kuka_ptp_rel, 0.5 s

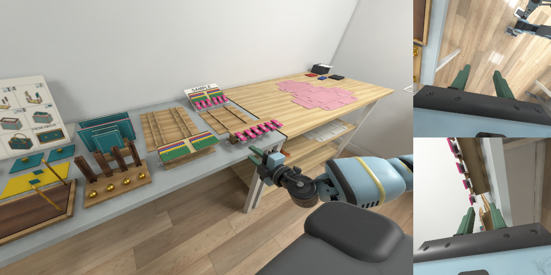R joints 89 87 -102 131 -41 -57 32, 492 -405 53, 98 -7 -16, -16 5 -99, 34. L joints 126 79 -67 129 -71 110 -26, 355 359 212, 0 -1 -100, -98 -18 0, 52. Torso joints 354. Base. Camera 207 -43 467, 68 -39 -62, -50 -87 0

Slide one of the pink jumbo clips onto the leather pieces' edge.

R: PTP_REL {A1 -1.15, A2 -1.08, A3 0.81, A4 -7.92, A5 -13.72, A6 1.08, A7 9.41}
L: PTP_REL {A1 0.02, A2 0.05, A3 0.02, A4 0.06, A5 0.03, A6 0.00, A7 0.01}
